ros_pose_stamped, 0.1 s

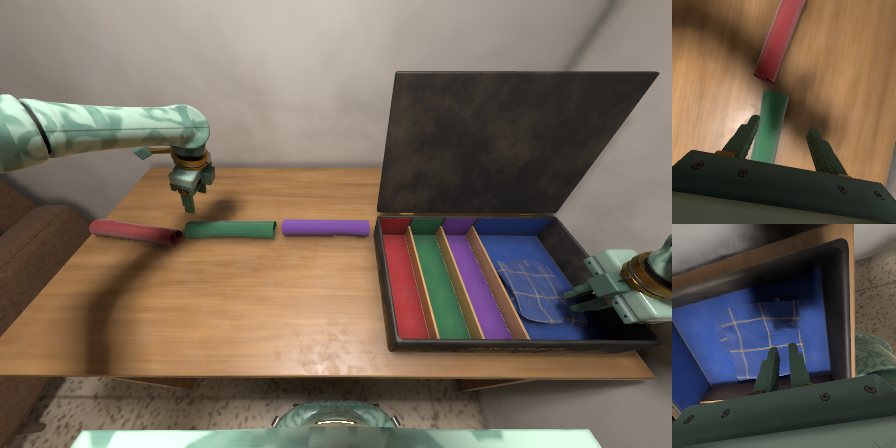R 338 -486 84, 11 -1 -99, -99 1 -11, 14. L 599 368 121, 1 35 -94, 100 -1 0, 66. Base. Head 0 50. Camera 167 0 529, 64 0 -77, 0 -100 0
right_pose: {position: {x: 0.3376, y: -0.4858, z: 0.0845}, orientation: {x: -0.703, y: 0.709, z: -0.040, w: 0.035}}
right_gripper: {position: 0.0143}
left_pose: {position: {x: 0.5989, y: 0.3677, z: 0.1207}, orientation: {x: -0.699, y: -0.692, z: -0.129, w: 0.125}}
left_gripper: {position: 0.0658}
base: {forward: 0.0000, left: 0.0000, turn_left: 0.000}
head: {pan: -0.001, tilt: 0.872}

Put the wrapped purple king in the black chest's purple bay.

right_pose: {position: {x: 0.3478, y: -0.4745, z: 0.1208}, orientation: {x: -0.703, y: 0.709, z: -0.046, w: 0.041}}
left_pose: {position: {x: 0.5991, y: 0.3678, z: 0.1205}, orientation: {x: -0.699, y: -0.692, z: -0.129, w: 0.125}}
base: {forward: 0.0000, left: -0.0001, turn_left: 0.000}
head: {pan: -0.004, tilt: 0.872}
